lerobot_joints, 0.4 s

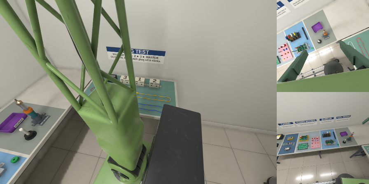R joints 2 0 110 0 45 0, 656 -18 1304, 42 -1 -91, -3 -100 0, 104. Torso joints 564. Base. Head -70 45. Camera -33 118 1488, 24 -67 -71, -94 -34 0
{"j1.pos": 1.8, "j2.pos": 0.0, "j3.pos": 109.7, "j4.pos": 0.2, "j5.pos": 45.5, "j6.pos": 0.1, "grip.pos": 100, "t1.pos": 564.3, "forward.pos": 0.0, "left.pos": 0.0, "turn_left.pos": 0.0, "pan.pos": -70.3, "tilt.pos": 45.0}

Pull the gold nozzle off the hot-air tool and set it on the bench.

{"j1.pos": 1.8, "j2.pos": -0.1, "j3.pos": 109.5, "j4.pos": 0.1, "j5.pos": 45.7, "j6.pos": 0.2, "grip.pos": 100, "t1.pos": 555.8, "forward.pos": -0.1, "left.pos": 0.2, "turn_left.pos": 0.0, "pan.pos": -70.3, "tilt.pos": 45.0}
